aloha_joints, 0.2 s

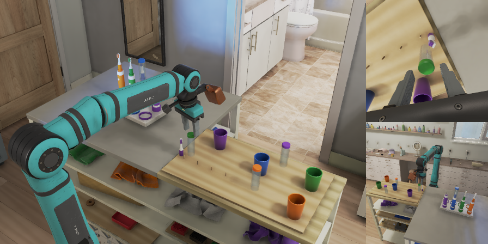R joints 12 -13 108 -1 78 7, 541 -110 1004, 12 -4 -99, 34 94 0, 46. Base. Camera -548 -732 1856, 72 43 -55, 51 -86 -1
[0.217, -0.223, 1.881, -0.016, 1.355, 0.128, 0.42, 0.000, 0.000, 0.000]

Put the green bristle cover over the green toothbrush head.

[0.215, -0.221, 1.943, -0.016, 1.292, 0.132, 0.42, 0.000, 0.000, 0.000]
